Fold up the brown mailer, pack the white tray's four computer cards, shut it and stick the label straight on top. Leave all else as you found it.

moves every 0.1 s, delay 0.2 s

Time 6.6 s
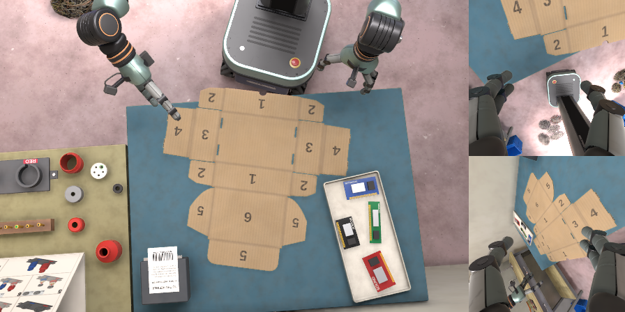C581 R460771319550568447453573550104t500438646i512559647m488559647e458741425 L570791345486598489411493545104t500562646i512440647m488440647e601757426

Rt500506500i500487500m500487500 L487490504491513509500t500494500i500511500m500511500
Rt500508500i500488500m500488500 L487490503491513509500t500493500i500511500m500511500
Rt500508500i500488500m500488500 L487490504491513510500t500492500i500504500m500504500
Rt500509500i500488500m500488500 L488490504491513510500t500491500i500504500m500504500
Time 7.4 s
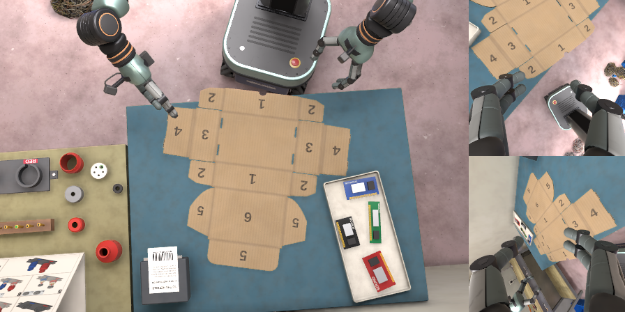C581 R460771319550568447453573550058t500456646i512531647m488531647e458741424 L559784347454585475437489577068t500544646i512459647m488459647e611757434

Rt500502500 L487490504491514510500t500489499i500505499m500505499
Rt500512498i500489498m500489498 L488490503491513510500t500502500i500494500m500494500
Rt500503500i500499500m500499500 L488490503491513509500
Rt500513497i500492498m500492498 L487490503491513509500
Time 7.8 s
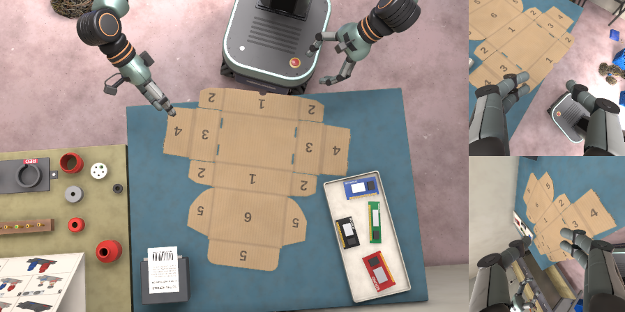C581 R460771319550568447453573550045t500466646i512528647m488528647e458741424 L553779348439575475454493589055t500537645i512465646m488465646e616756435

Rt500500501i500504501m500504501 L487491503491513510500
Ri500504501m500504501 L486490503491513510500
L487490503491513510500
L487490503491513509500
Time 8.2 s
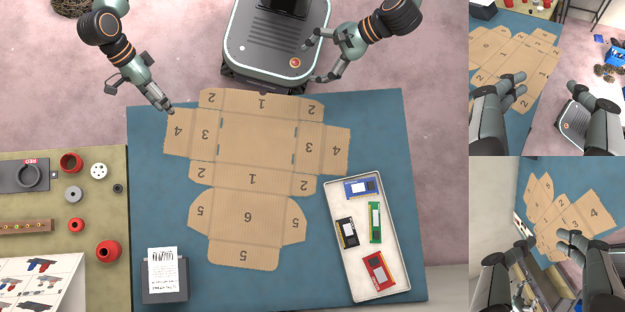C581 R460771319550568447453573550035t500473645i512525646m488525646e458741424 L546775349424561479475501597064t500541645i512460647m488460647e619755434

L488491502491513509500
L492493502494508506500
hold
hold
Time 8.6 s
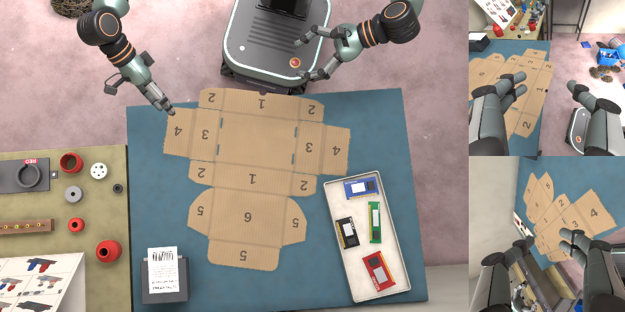C581 R460771319550568447453573550039t500471646i512527647m488527647e458741424 L541771349415550486490510599064t500541645i512460647m488460647e618755432

hold
hold
L500500501
L500500502
L500499502
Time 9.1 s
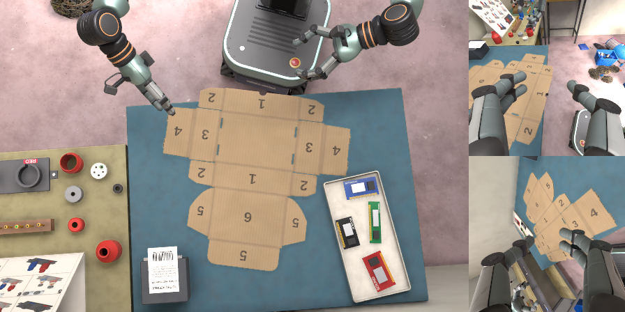C581 R460771319550568447453573550039t500471646i512527647m488527647e458741425 L541771350415550486490510599064t500541645i512460647m488460647e618755432

L501499502500501500500
hold
L500499501
B501499501
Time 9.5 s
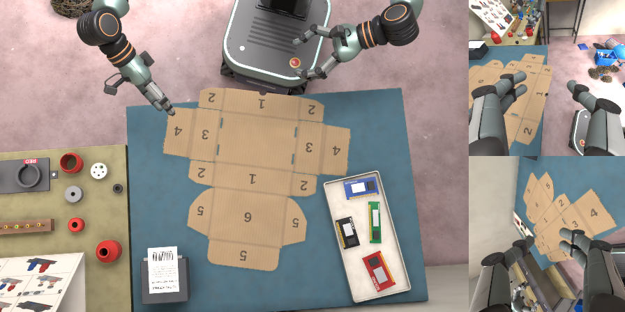C581 R460771319550568447453573550039t500471646i512527647m488527647e458741424 L541771350414550487491510599064t500541645i512460647m488460647e618755432

B505494507
B513485519
B523474534
B532464546
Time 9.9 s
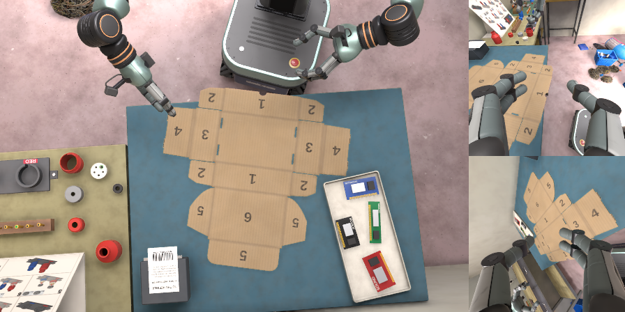C581 R462770316551568448452573549039t500471646i512527647m488527647e456741421 L542771349415550485488510599064t500541645i512460647m488460647e616755432

B539457555
B542454560
B544452562
B541455559
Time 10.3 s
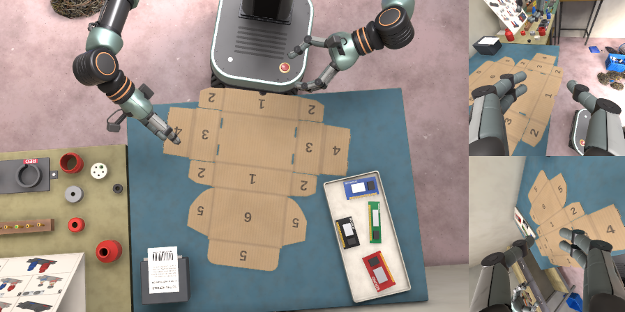C581 R465771291560568458445573540039t500471646i512527647m488527647e444741398 L538771337419550470472510595064t500541645i512460647m488460647e600755432

B536461552
B530467544
B521477531
B511488516
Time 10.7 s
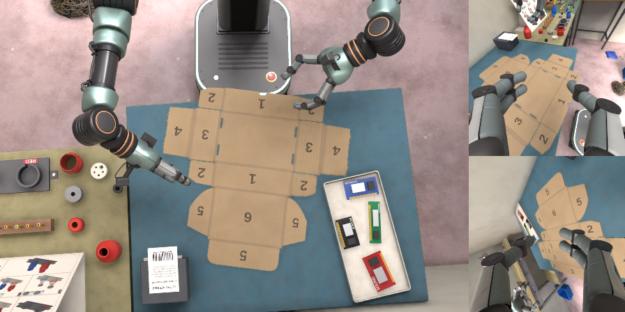C581 R471771272565568466440573533039t500471646i512527647m488527647e435741372 L537771327423550460460510591064t500541645i512460647m488460647e585755430

hold
hold
hold
hold
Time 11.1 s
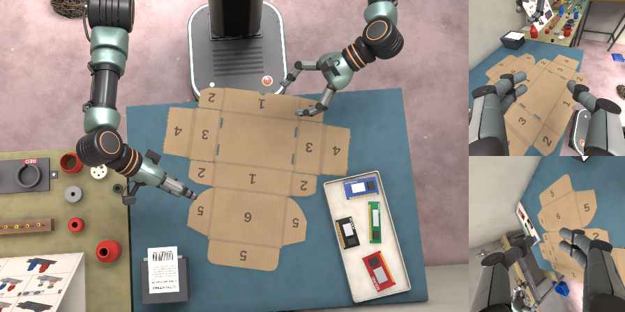C581 R473771269565568468439573531039t500471646i512527647m488527647e434741368 L538771327424550458457510590064t500541645i512460647m488460647e583755430

hold
hold
hold
hold
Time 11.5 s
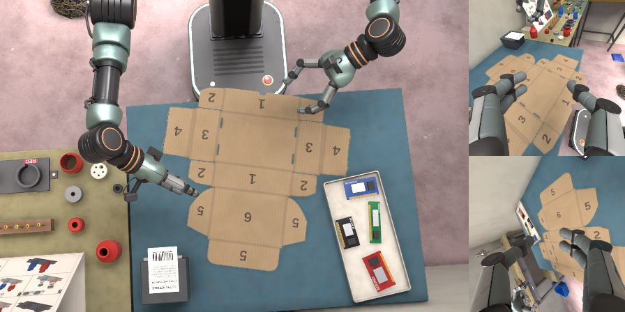C581 R473771269565568468439573531039t500471646i512527647m488527647e435741367 L538772326424550458457510590064t500541645i512460647m488460647e582755429

hold
hold
L500500501
R500503500e501503498 L500503500e499504498
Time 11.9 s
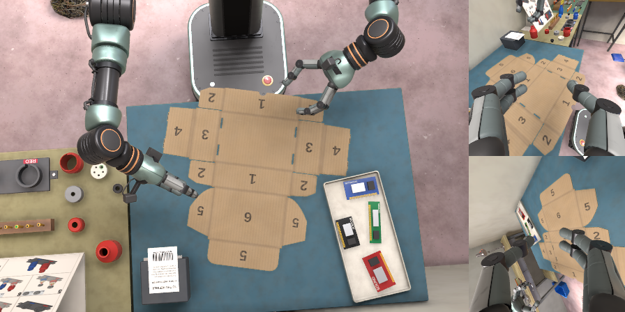C581 R473771269565568467439573531039t500471646i512527647m488527647e434741367 L538771326424550458457510590064t500541645i512460647m488460647e582755429

R500509500e501509498 L499509500e500510498
R500516501e500517499 L500516501e500518499
R500522501e500521499 L500522501e499522499
R500527502e501523500 L500527502e499523500
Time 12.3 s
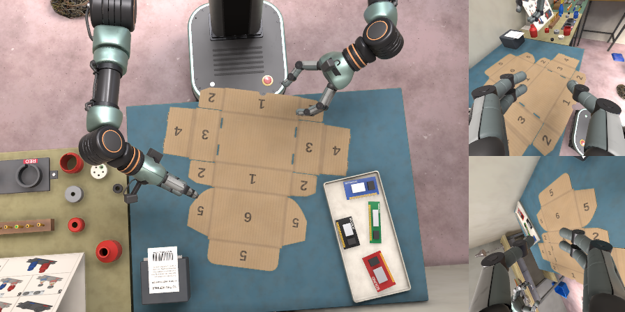C581 R473776269565568468439573531039t500471646i512527647m488527647e435744367 L538777326424550458457510590064t500541645i512460647m488460647e582759429

R500526502e501522500 L500526501e498523499
R500522501e501521499 L500523501e499522499
R500521501e500521498 L500521501e500522498
R500519501e500520499 L500520501e500522499
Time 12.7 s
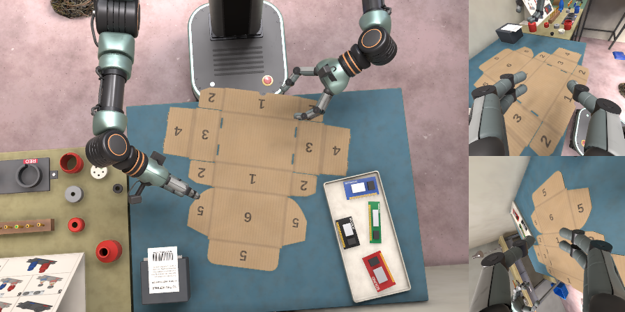C581 R473787269565568468439573531039t500471646i512527647m488527647e435754367 L538787326424550458457510590064t500541645i512460647m488460647e582768429

R500520501e500521499 L500520501e500522499
R500520501e500521499 L500520501e500522499
R500521501e500521499 L500521501e500522499
R500520501e500521499 L500520501e500522499
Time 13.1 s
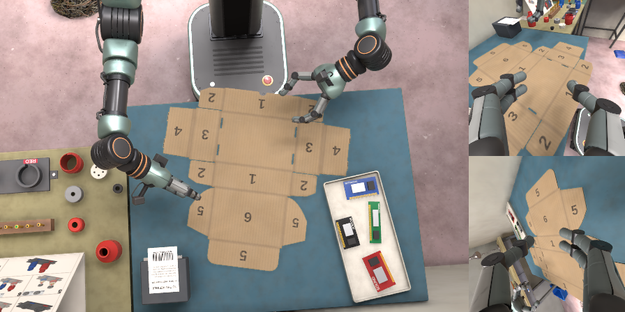C581 R473795269565568468439573531039t500471646i512527647m488527647e435763367 L538795326424550458457510590064t500541645i512460647m488460647e582777430

R500520501e500521499 L500521501e500522499
R500520501e500521499 L500521501e500522499
R500519501e500521499 L500519501e500522499
R500515502e500521499 L500515501e501522498
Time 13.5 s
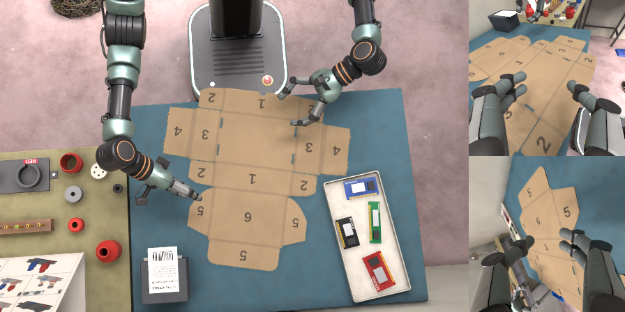C581 R473804269565568468439573531039t500471646i512527647m488527647e435772367 L538804326424550458457510590064t500541645i512460647m488460647e582786429

R500508501e500514499 L500508501e501515498
hold
hold
hold
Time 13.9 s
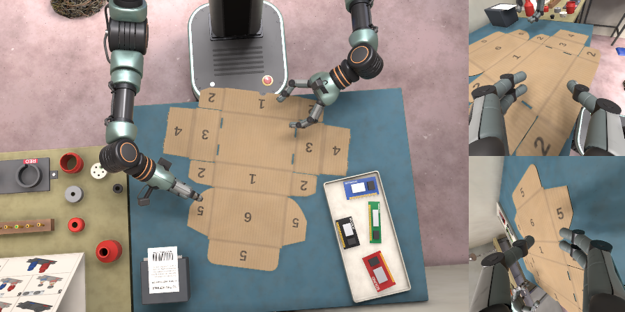C581 R473808269565568467439573531039t500471646i512527647m488527647e435778367 L538808326424550458457510590064t500541645i512460647m488460647e582793429

hold
L500500501
L500506501
L500519500
L500528500500499500500
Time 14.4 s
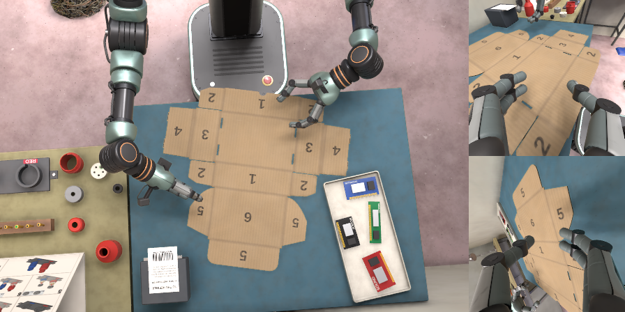C581 R473808269565568468439573531039t500471646i512527647m488527647e435778367 L538809326424550458457510590064t500541645i512460647m488460647e582792429

L499531500
L500527500
L500520501
L500512501
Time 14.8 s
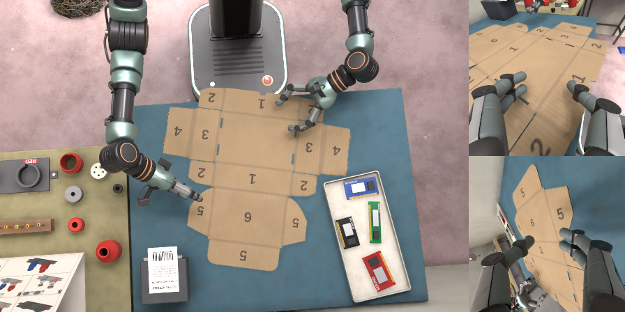C581 R473808269565568468439573531039t500471646i512527647m488527647e435778367 L538820326424550458456510589064t500541645i512460647m488460647e579793430

L500505501
hold
hold
L501505501
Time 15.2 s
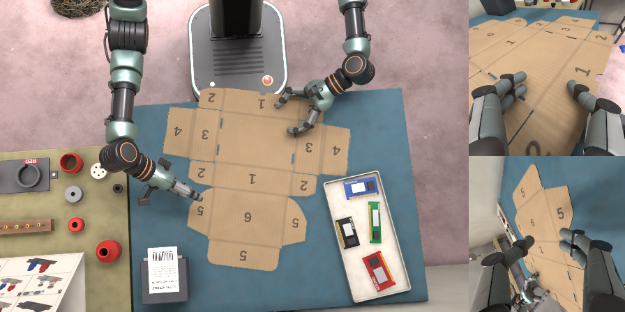C581 R473808269565568467439573531039t500471646i512527647m488527647e435778367 L538823325424549457456511589064t500541645i512460647m488460646e578793430

L498505503501499500500
R500499501 L494505507501496500500
L490505511502494499500m500501501
L488505513502493499500
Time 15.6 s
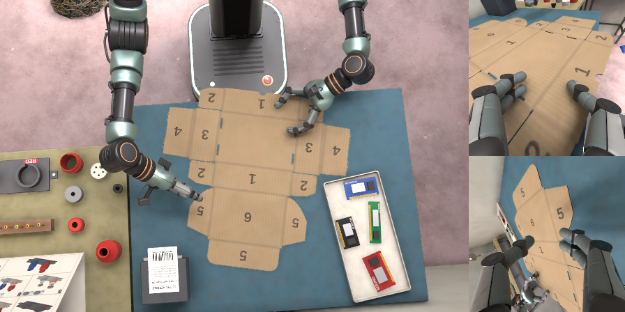C581 R473808269565568467439573531039t500471646i512527647m488527647e435778367 L537823326425549455454511588064t500540645i512460647m488457646e577793432

L488505514502493500500m500505501
L488505514501493500500t500504501m500507500
L489505513501493500500m500508500
L489505513502493500500t500504501m500509500
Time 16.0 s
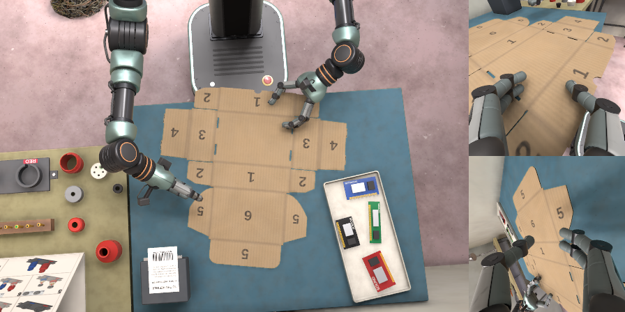C581 R473808269565568467439573531039t500471646i512527647m488527647e435778367 L533823330430549448446511583064t500539645i512460647m488455647e569793440

L490505511502495500500t500505501m500509500
L494505508502497499500
Lt500504500m500509499
Lm500509499
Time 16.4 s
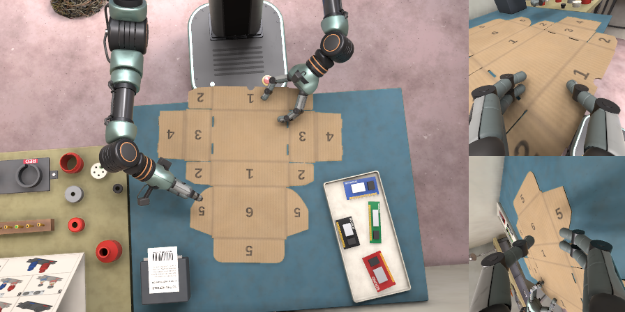C581 R473808269565568467439573531039t500471646i512527647m488527647e435778367 L529823333434549443440511579065t500541646i512460647m488458647e561792446

hold
L499505504502499500500m500508499
L499505505502497500500
L498506506501495500500m500508499
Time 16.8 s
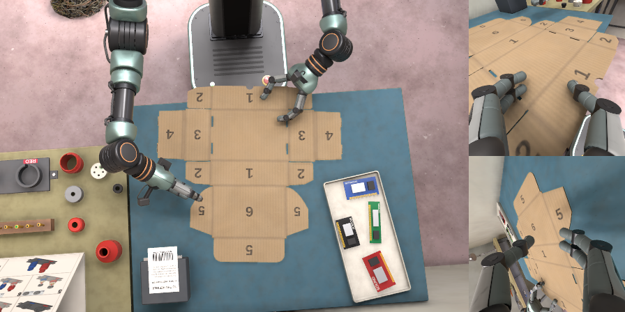C581 R473808269565568467439573531039t500471646i512527647m488527647e435778367 L529823333434549443439511579065t500542646i512460647m488460647e561792446

L498506506501495500500
L498506505502496500500t500501500
hold
hold
